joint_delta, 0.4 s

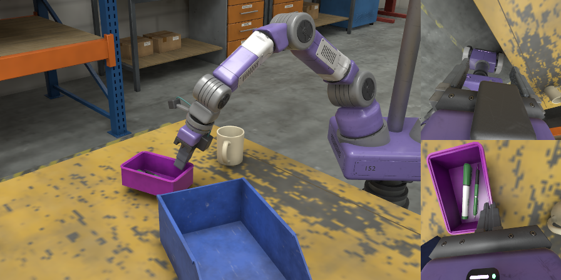R joints 43 29 -6 73 -37 57 -96, 332 -670 74, -14 -36 -92, -91 42 -3, 2. L joints -37 33 -1 76 -16 84 40, 428 -42 241, 0 0 -100, 0 -100 0, 94. Torso joints 103. Camera 1383 -552 648, -90 -4 -43, -4 100 0

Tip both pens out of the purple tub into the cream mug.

R434423453578440468695498 L500499500502500499500500
